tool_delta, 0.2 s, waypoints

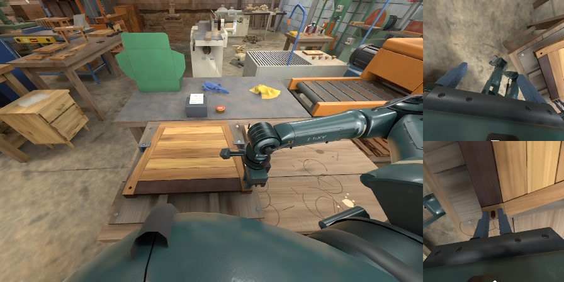R 122 443 234, 0 100 0, -3 0 100, 19. L -405 230 18, 0 100 1, 68 0 73, 110. Base. Head -17 46. Camera 499, 0 72 69, 100 0 0

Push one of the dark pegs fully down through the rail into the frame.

R501500498500500500501 L500500500 B500500500 E500500
